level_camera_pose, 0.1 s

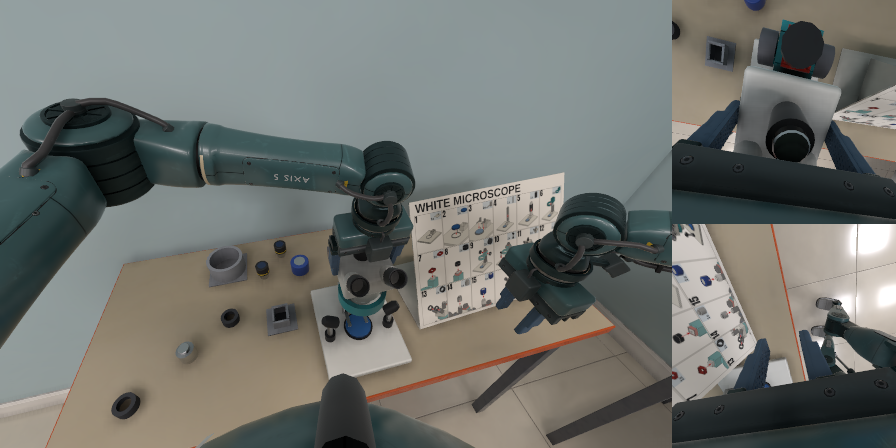R 305 430 250, -1 100 0, 24 0 -97, 37. L 49 379 324, -5 98 18, 97 0 24, 96. Base. Camera 614, 0 66 75, 100 0 0
R576608313499600500524500403037 L512595331495598518597500524096 B500500500

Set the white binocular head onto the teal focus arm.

R576607312 L512595331495598518597500524086
